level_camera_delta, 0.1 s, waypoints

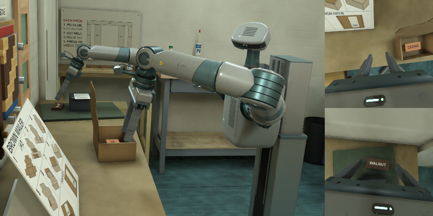R -501 470 1987, -45 89 -5, -10 0 99, 128. L -89 398 1202, -25 96 11, -24 -17 96, 50. Base. Camera 551, 2 25 97, 100 -6 0

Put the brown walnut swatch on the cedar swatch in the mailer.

R500500498500500500500 L500501499 B499500500
